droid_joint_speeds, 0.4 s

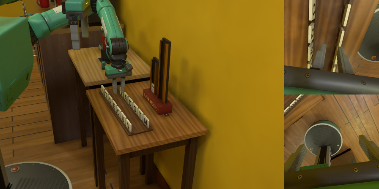R joints 151 41 -115 103 -44 99 -125, 456 -209 447, 0 0 -100, 0 -100 0, 110. L joints 112 34 -117 111 -78 70 7, 526 133 103, 0 1 -100, -90 -43 0, 24. Torso joints 498. Base. Camera 671 -1078 725, -3 88 -47, 100 4 2

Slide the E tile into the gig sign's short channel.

[0.00, 0.00, 0.00, 0.00, 0.00, 0.00, 0.00, 0.00, -0.09, -0.07, -0.04, 0.10, -0.13, -0.11, 0.21, 0.78, 0.001, 0.000, 0.000, 0.000]
